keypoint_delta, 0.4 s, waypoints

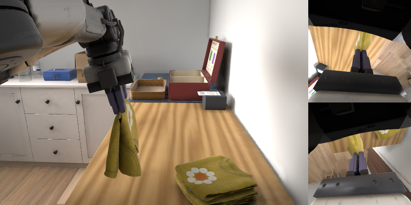R -81 171 510, 22 98 2, 97 -22 7, 3. L -89 171 616, 22 98 1, -97 22 -7, 4. Base. Camera 427, 0 31 95, 100 1 0

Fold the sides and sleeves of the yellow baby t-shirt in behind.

R471507511497500499489504497 L479506511494501498485505496
